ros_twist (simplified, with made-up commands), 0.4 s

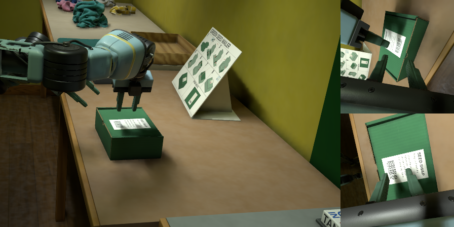R 619 -183 134, 5 34 -94, 99 -15 0, 36. L 509 -159 162, 74 -10 -66, -66 9 -75, 40. Base. Camera 41 -1461 660, 46 81 -36, 88 -45 12

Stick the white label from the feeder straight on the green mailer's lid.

right_twist: {linear: {x: -0.007, y: -0.165, z: 0.122}, angular: {x: 0.00, y: 0.00, z: 0.00}}
right_gripper: {position: 0.044}
left_twist: {linear: {x: 0.000, y: 0.000, z: 0.000}, angular: {x: 0.00, y: 0.00, z: 0.00}}
left_gripper: {position: 0.040}
cmd_vel: {linear: {x: 0.000, y: 0.000}, angular: {z: 0.000}}
